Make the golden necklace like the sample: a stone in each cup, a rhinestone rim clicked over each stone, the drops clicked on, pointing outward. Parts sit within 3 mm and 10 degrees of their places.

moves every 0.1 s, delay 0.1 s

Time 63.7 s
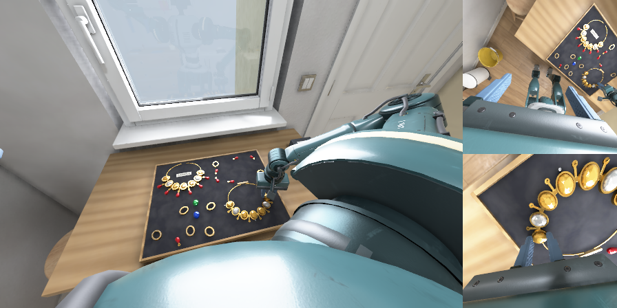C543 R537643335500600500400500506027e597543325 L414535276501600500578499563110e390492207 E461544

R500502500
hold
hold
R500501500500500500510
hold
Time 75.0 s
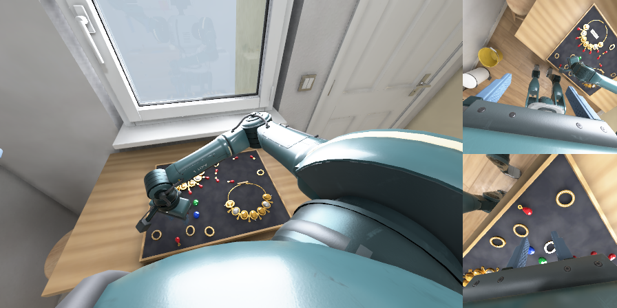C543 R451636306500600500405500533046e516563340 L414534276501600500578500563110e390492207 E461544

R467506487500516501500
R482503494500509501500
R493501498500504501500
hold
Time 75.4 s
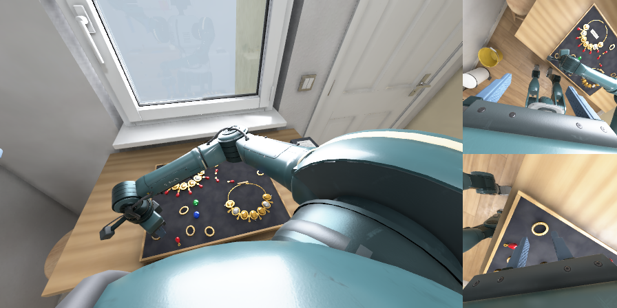C543 R436638300500600500417500555046e503567332 L414534276501600500578499563110e390492207 E461544

R500501500
hold
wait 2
R498506498
R496512495
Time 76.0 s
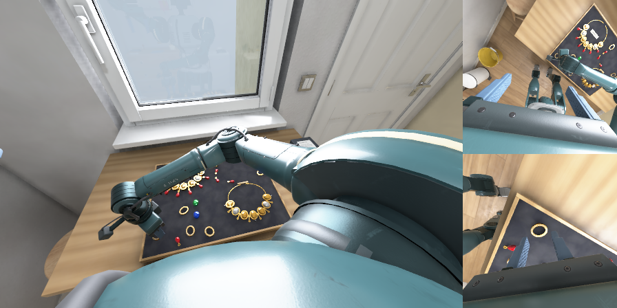C543 R436639300500600500417500556046e503567332 L414534276501600500578499563110e390492207 E461544

R497513495500499500500
R498510497
R499507499
R500505499
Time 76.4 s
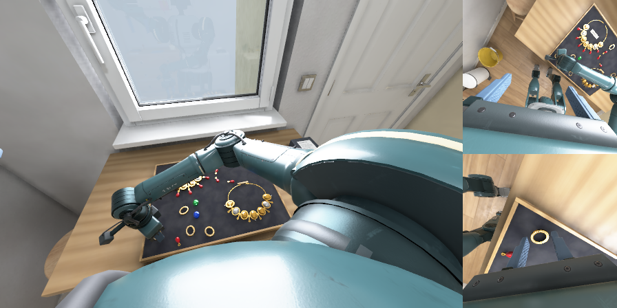C543 R435643298500600500417500556046e501570329 L414534276501600500578499563110e390492207 E461544

hold
hold
hold
R500500501500500500484
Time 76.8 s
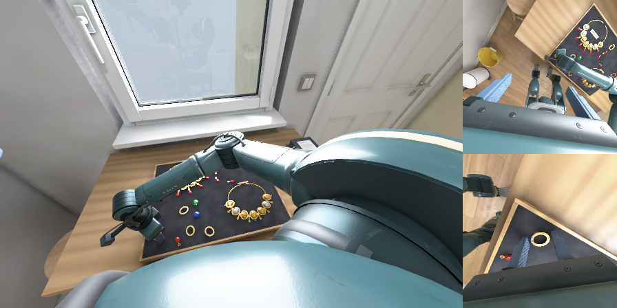C543 R435644298500600500417500556046e501570329 L414534276501600500578499563110e390492207 E461544

hold
hold
hold
hold
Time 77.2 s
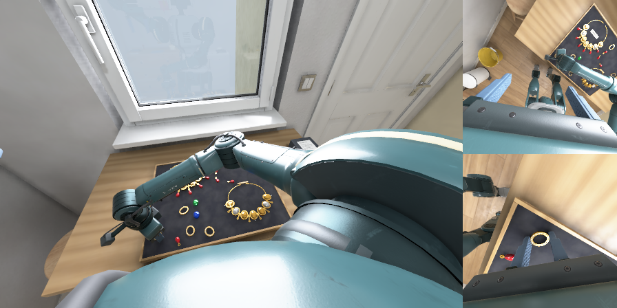C543 R434644298500600500417500556036e501570329 L414534276501600500578499563110e390492207 E461544

hold
R500493500
R501486500500501500500
R508484502500506500500
R519487505500513500500
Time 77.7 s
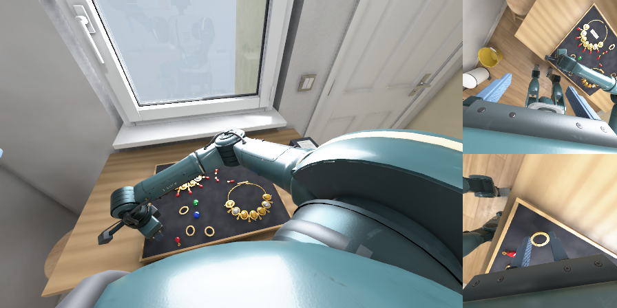C543 R435641298499600500418500557036e501569330 L414534276501600500578499563110e390492207 E461544

R535489511500523500500
R549490515500532500500
R557493517500538499500e553497522
R558495518500539499500
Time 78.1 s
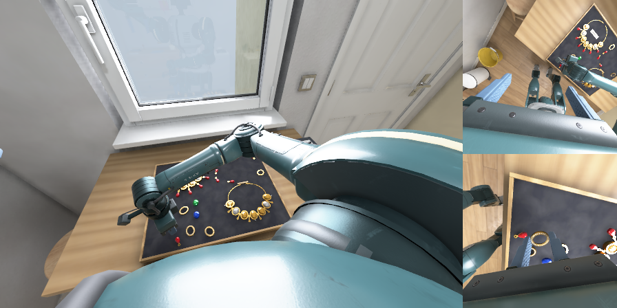C543 R451636303499600500444499583036e514568337 L414534276501600500578499563110e390492207 E461544

R558497518500540499500
R558500518500540500500
R559502518500540500500
R558504518500539500500
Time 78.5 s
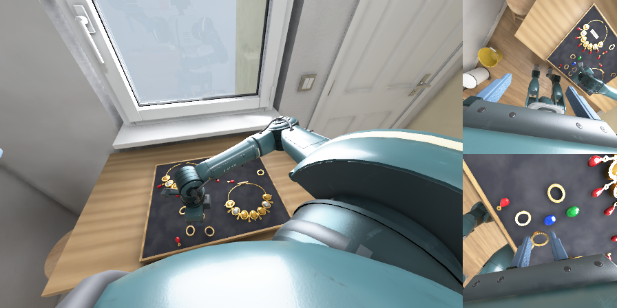C543 R475635311500600500498500600036e539567343 L414534276501600500578499563110e390492207 E461544

R556506517500538500500
R553507516500535500500
R543506513500529500500
R531505510500521500500
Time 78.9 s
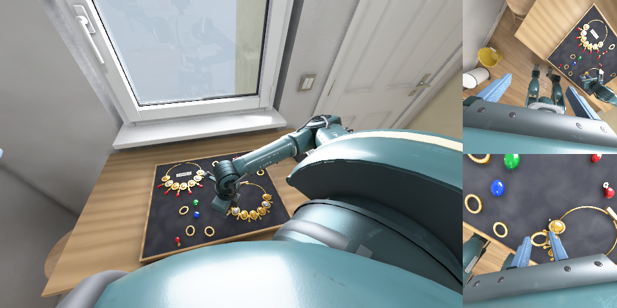C543 R498637318500600500549500587036e565563340 L414534276501600500578499563110e390492207 E461544

R516503505500511499500
R506501502500504499500
R501500501
hold
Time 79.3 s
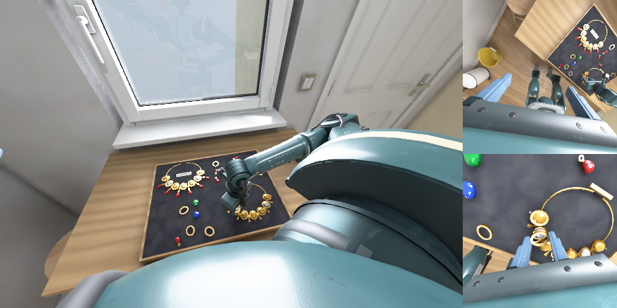C543 R504639320500600500561499579036e574561337 L414534276501600500578499563110e390492207 E461544

hold
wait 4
R499503500
R499506500
R499508500
